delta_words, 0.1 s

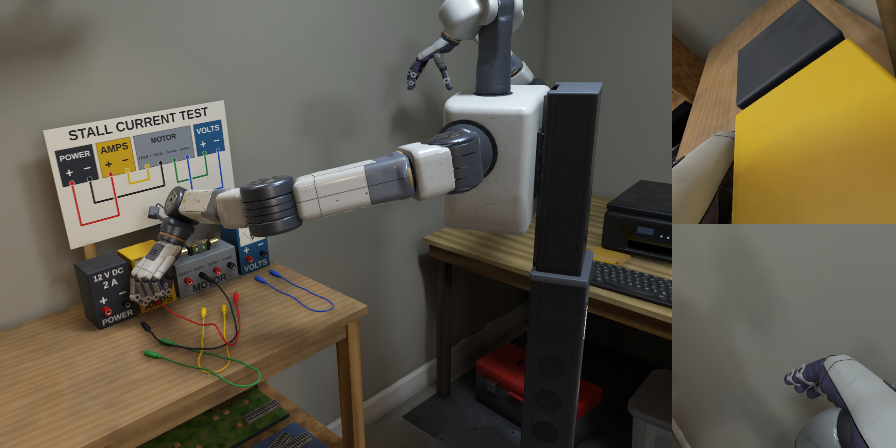R 261 242 1765, 0 100 0, -90 0 44, 96, tips 15 -12 123, 21 106 124, 4 106 125, -13 107 122, -28 104 102. L -426 584 1133, 0 100 -1, 64 0 77, 0, tips 14 -37 105, 19 -56 107, 6 -45 63, -10 -43 56, -22 -42 51. Base. Camera 614, -2 35 94, 100 6 0

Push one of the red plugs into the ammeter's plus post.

R right 1 up 1 near 1 tipaway 0 L left 5 up 2 away 15 tipaway 1 ccw 1 tipleft 1t506483490i504519486m500500500r500500500l501500500
